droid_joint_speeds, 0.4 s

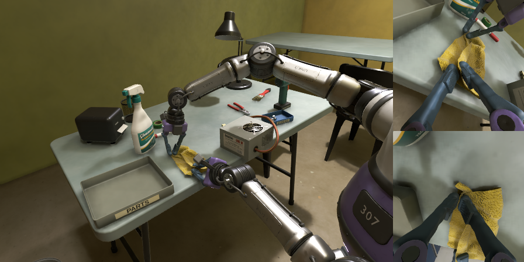R joints -67 139 38 61 -48 58 77, 638 -432 20, 20 13 -97, -94 -25 -23, 2. L joints 53 -17 -63 61 29 -33 -118, 554 -301 23, 49 -79 -37, -39 -58 71, 2. Torso joints 38. Camera 582 389 548, -5 -88 -48, -99 9 -7

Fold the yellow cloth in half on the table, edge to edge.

[0.00, 0.08, -0.15, -0.11, 0.21, -0.02, -0.14, 1.00, -0.01, 0.00, 0.00, -0.01, -0.01, 0.01, 0.00, 1.00, 0.001]
